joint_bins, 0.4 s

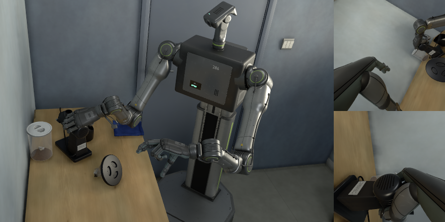R joints 28 13 111 -35 -99 -9, 653 -445 161, -7 -67 -74, 96 -25 13, 64, tips 20 15 148, 26 93 149, 5 99 149, -15 100 145, -33 94 130. L joints 46 17 90 72 -69 -54, 776 83 302, 49 -48 -73, -11 79 -60, 114, tips 18 13 147, 28 -122 149, 8 -125 149, -12 -48 79, -26 -46 71. Torso joints 787. Camera 1806 665 1300, -75 -39 -53, -52 85 10

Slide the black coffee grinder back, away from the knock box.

131 133 132 132 122 126 104 130 148 119 128 116 125 128 122 126 128 125 127 128 126 128 127 128 130 128 128 129 255 128 128 128 128 128 128 128 128 128 128 128 128 128 128 128 128
